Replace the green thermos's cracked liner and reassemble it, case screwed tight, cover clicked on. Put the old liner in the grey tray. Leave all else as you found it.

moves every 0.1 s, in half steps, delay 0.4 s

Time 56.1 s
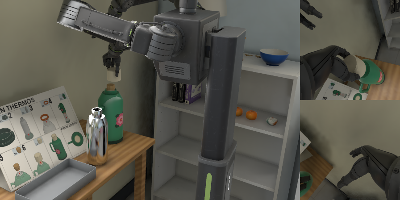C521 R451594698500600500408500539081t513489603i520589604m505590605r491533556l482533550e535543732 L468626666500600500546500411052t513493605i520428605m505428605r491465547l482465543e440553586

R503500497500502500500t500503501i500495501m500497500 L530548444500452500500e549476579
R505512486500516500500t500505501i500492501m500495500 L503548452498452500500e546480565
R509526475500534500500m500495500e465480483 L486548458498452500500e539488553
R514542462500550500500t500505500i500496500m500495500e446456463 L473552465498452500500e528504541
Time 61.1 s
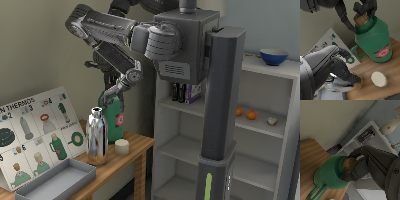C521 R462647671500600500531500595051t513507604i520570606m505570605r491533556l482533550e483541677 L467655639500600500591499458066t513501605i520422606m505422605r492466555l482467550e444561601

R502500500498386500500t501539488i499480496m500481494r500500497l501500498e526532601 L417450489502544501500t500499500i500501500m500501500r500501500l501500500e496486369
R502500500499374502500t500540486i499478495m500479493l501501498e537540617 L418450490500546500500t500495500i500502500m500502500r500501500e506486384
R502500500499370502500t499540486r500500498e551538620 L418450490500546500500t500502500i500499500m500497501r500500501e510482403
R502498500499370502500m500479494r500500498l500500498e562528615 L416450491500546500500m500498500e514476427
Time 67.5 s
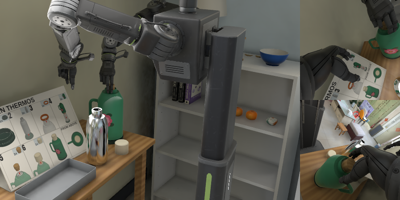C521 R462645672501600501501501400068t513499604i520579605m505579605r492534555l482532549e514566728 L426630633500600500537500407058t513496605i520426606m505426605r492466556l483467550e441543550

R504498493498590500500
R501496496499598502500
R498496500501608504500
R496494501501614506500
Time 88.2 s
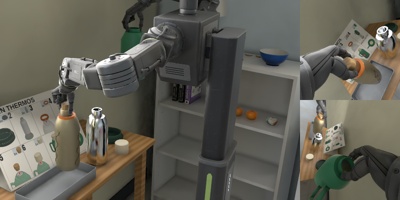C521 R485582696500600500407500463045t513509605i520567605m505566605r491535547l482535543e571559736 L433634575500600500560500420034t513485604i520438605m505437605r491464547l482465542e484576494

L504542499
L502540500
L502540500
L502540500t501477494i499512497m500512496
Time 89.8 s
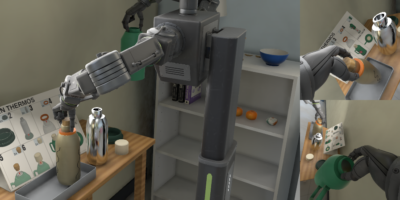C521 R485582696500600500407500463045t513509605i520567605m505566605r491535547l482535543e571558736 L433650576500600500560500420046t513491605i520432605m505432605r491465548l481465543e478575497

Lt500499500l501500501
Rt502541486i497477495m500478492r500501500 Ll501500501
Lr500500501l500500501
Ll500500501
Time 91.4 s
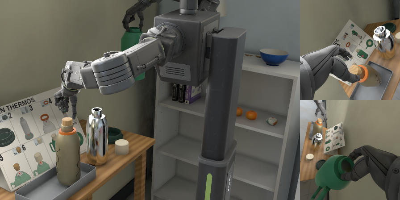C521 R485582696500600500407500463045t512509605i520567605m506566605r491536547l482535543e571558736 L435637579500600499557500418059t513496605i520425605m505425605r492466556l482467550e480575495

L566504614502544500500
L558512597502538500500
L544524572502528500500
L528528543502516500500
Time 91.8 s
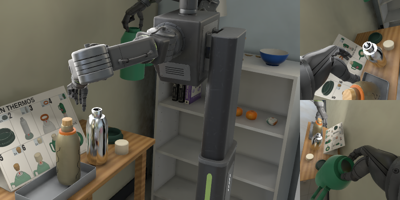C521 R485582696500600500407500463045t513509605i520567605m505566605r491536547l482535543e571558736 L444637597500600499537499407060t513497605i520425605m505425605r492466556l482467550e465571505

L515520519
hold
hold
hold
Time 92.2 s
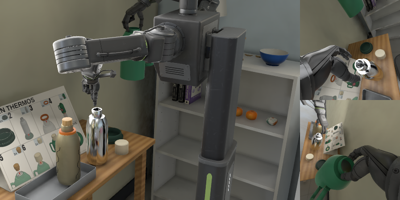C521 R485582696500600500407500463045t513509605i520567605m505566605r491536547l482535543e571558736 L453639614500600499515499401060t513497605i520425605m505425605r492466556l482467550e450571520

hold
hold
hold
L501500498
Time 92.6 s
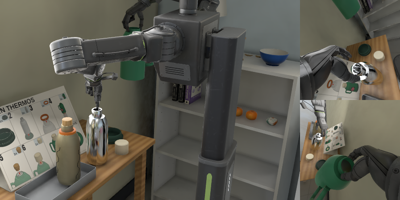C521 R485582696500600500407500463045t513509605i520567605m505566605r491536547l482535543e571559736 L454641617500600500512500401060t513497605i520425605m505425605r492466556l482467550e447572523

hold
hold
L499518496t500495500i500505500m500505500
L497536495
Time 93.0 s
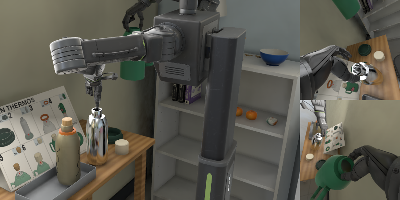C521 R485582696500600500407500463045t513509605i520567605m505566605r491536547l482535543e571559736 L454641617500600500512500401060t513497605i520425605m505425605r492466556l482467550e447572523

L497550495t500495500i500505500m500505500e494520512
L499550496t500496500i500505500m500505500
L501534496t500496500i500505500m500505500
L501516498t500496500i500505500m500505500
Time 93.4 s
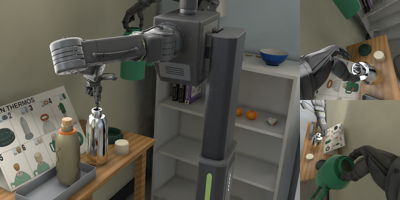C521 R485582696500600500407500463045t513509605i520567605m505566605r491536547l482535543e571559736 L454642617500600500512500401058t513496605i520426605m505426605r492466556l482467550e447573523

Lt500496500i500505500m500505500
Lt500496500i500505500m500505500
Lt500496500i500502500m500505500
L501500498t500494499i499502499m500503499
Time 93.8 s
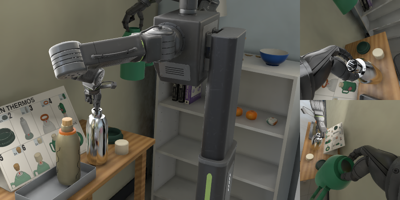C521 R485582696500600500407500463045t513509605i520567605m505566605r491536547l482535543e571559736 L454650616500600500512500401045t513490605i520433605m505433605r492466556l482467550e447576525

Lt501481496i499508498m500508497r500500498l501500499
Lt502470491i498515497m499513495l501500498
L501488498t503469490i498516497m499515495r500500497
L501466498t503468489i498518496m500517494l500500498
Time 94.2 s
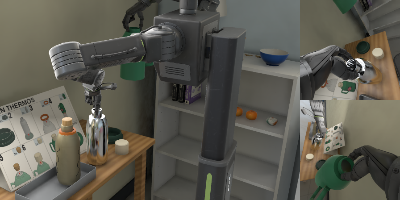C521 R485582696500600500407500463045t513509605i520567605m505566605r491536547l482535543e571559736 L454651616500600500512500401038t513487605i520437605m505437606r492466556l482467550e447576525

L502442501r500500498l500500498
L505428503r500500498
L506428519500498500500r500500498l500500498
L510444545500494500500
L515464574500490500500r500500498l500499498e457488580
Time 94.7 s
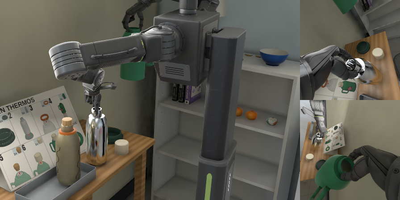C521 R485582696500600500407500463045t513509605i520567605m505566605r491536547l482535543e571559736 L454650616500600500512500401034t513484604i520437605m504438605r492466553l482467548e447576524

L517482601500486500500e447502615
L521490616500484500500e448510637
Re498500500 L523494624500484500500r500499498l500499499e458518643
L525496626502482501500e471520647
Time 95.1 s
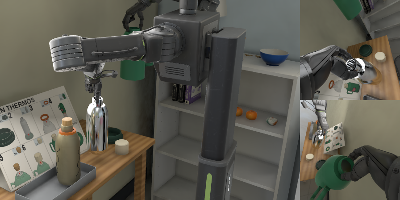C521 R485582696500600500407500463045t513509605i520567605m505566605r491536547l482535543e571559736 L454639618500600500513500401034t513485604i520437605m505438605r492466551l482467545e446571526

L525496626502482501500
L525496626502482501500
L524496622502484501500r499499499
L521498608502484501500
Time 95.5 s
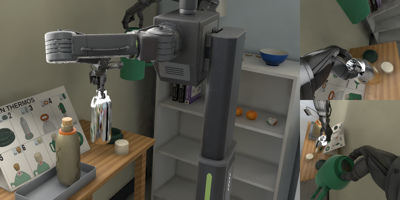C521 R485582696500600500407500463045t513509605i520567605m505566605r491536547l482535543e571559736 L457636637501600499522499402034t513484604i520437605m505438605r492466549l482465544e437571546

L518502584502488501500e516514595
L513504555502492501500e512512561
L506502527e508504535
hold
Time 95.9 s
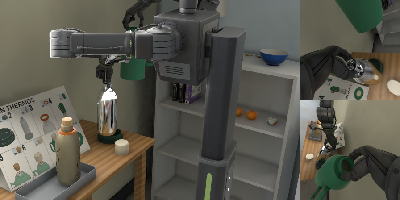C521 R485582696500600500407500463045t513509605i520567605m505566605r491536547l482535543e571558736 L460636659500600499531499405034t513484604i520437605m505438605r492465547l482465543e435575570

hold
hold
hold
L501512498501500498500
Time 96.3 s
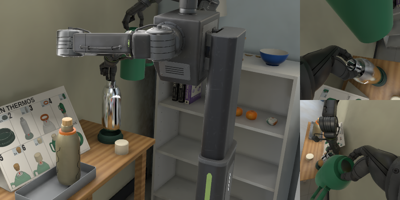C521 R485582696500600500407500463045t513509605i520567605m505566605r491536547l482535543e571559736 L463637671500600499537499407034t513485604i520437605m505438605r491465547l482465543e437577583

L500526498503500495500
L500536498
L499538496501500498500
L501538496
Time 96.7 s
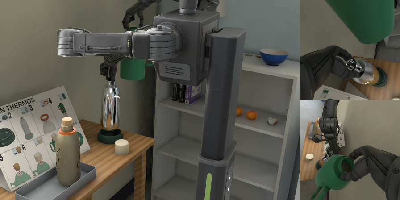C521 R485582696500600500407500463045t513509605i520567605m505566605r491536547l482535543e571559736 L462637671500600500537500407034t513485604i520437605m505438605r491465547l482465543e437577583

L501534496
L503522497
hold
hold
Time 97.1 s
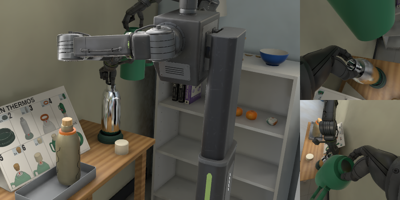C521 R485582696500600500407500463045t513509605i520567605m505566605r491536547l482535543e571559736 L462643672502600501537500407034t513485604i520437605m505438605r491465547l482465543e437581583

hold
L501502496500498500500t502475493i498513497m499512496r500499500
Lt500491499i499505499m500504499
Lt500501500i500499500m500499500r500501500
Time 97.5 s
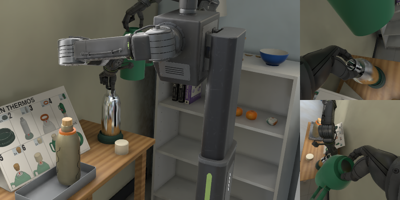C521 R485582696500600500407500463045t513509605i520567605m505566605r491536547l482535543e571559736 L462648672502600501537500407034t513485604i520438605m505438605r491465547l482465543e438584583

L501496498t500501500r500501500
L501476496t500501500i500498500m500498500
L498456492e492464494
L483448473500498500500t500504500i500496500m500496500
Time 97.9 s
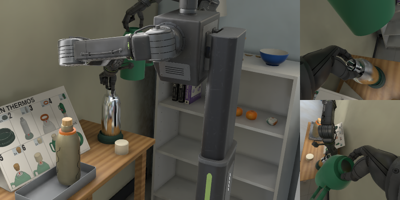C521 R485582696500600500407500463045t513509605i520567605m505566605r491536547l482535543e571559736 L462648671502600501537500407036t513486605i520437605m505438605r491464547l482465543e438584583

L467454448500496500500t500509500i500491500m500491500r500500501l500500502
L449468422500492500500t500513500i500486500m500486500r500501505l500502504
L436480402500492500500t500514500i500486500m500484500r500501504l500501503
L429486391498490500500i500490500m500490500l501501504e495478380
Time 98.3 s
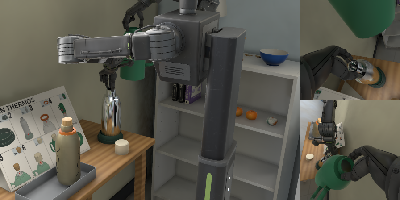C521 R485582696500600500407500463045t513509605i520567605m505566605r491536547l482535543e571559736 L462644671502600501538500407040t513488605i520435605m505435605r491465547l482465543e438582582

L428490385498490500500i500496500r500499503l501501503e503476374
L431490383498490500500e512474376
L437490379499490502500r500500503e522478374
L444490375499490502500l500500501e532480373
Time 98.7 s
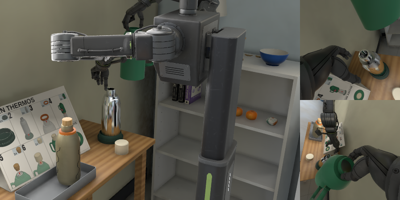C521 R485582696500600500407500463045t513509605i520567605m505566605r491536547l482535543e571559736 L453638658502600501541500409072t513503605i520419606m505419605r492466551l482466547e435577570

L450490374500490500500
L459492370500490500500
L469492368498490500500
L481490365498490500500
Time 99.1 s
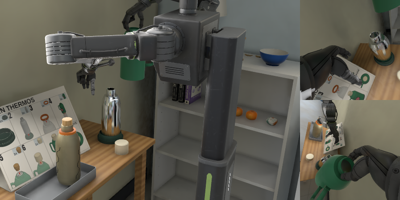C521 R485582696500600499407500463045t513509605i520567605m505566605r491536547l482535543e571559736 L443637641502600501546500411076t513505605i520417606m505417605r492466554l482467549e437574548

L487492363498490500500
L493492364498492500500
L497492363498492500500
L499492365498492500500
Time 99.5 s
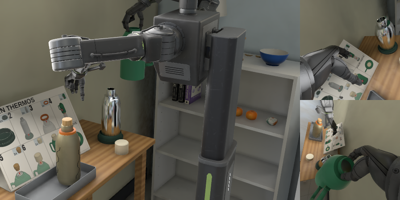C521 R485582696500600500407500463045t513509605i520567605m505566605r491536547l482535543e571559736 L435635617501600501552500414076t513505605i520417606m505417605r492466555l482467550e446572526

L499494371498490500500
L500504395
L501512424500494500500
L500514457
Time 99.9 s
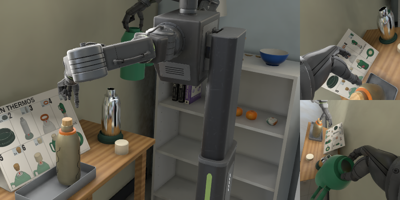C521 R485582696500600500407500463045t513509605i520567605m505566605r491536547l482535543e571559736 L433634594500600500556500417076t513505605i520417606m505417605r492466555l482467550e463572506

hold
hold
hold
hold
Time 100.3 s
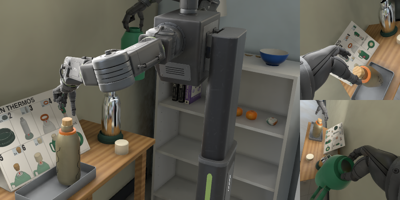C521 R485582696500600500407500463045t513509605i520567605m505566605r491536547l482535543e571559736 L433635577500600501560501420076t513505605i520417606m505417605r492466555l482467550e481574495

hold
hold
L501516498
L500532498
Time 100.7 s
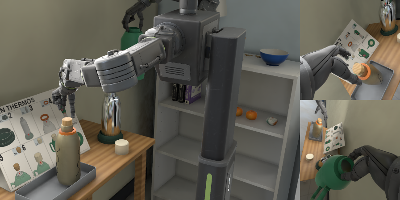C521 R485582696500600500407500463045t513509605i520567605m505566605r491536547l482535543e571559736 L433635576500600500560500420076t513505605i520417606m505417605r492466555l482467550e483574494

L500546498
L501552498t500498500i500502500m500502500
L501554498t500496500i500504500m500505500
L503554497t500496500i500504500
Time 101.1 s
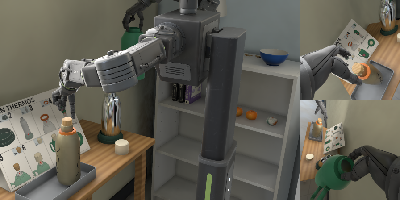C521 R485582696500600500407500463045t513509605i520567605m505566605r491536547l482535543e571559736 L433637576500600500560500420076t513505605i520417606m505417605r492466555l482467550e483574494

L504552499t500497500i500504500m500505500
L502546500t500497500i500504500m500505500
L502532500t500497500i500504500m500505500
Lt500497500i500504500m500505500
